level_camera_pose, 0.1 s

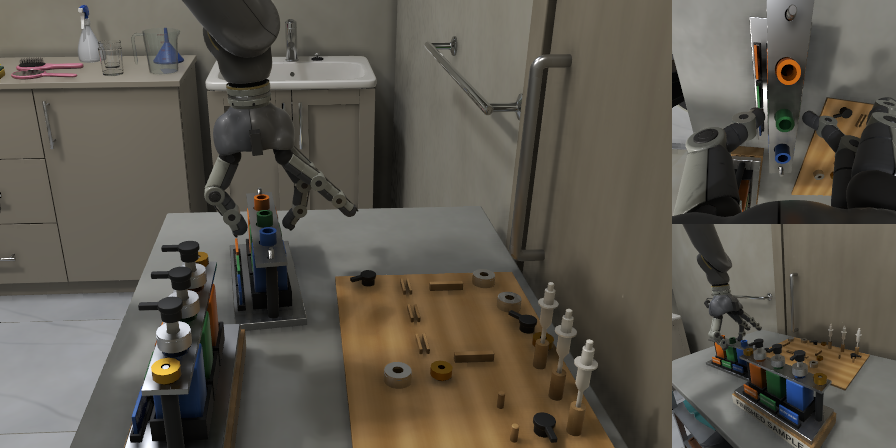R -108 424 939, 6 100 1, 98 -6 17, 51, tips 0 -38 176, 30 118 163, 0 36 178, -30 124 157. Camera 537, 0 42 91, 100 0 0
R473606485506600501598494517051t500500500i500500500m500500500r500500500

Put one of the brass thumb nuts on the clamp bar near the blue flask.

R473605485506600501598494517051i500504496r500501499
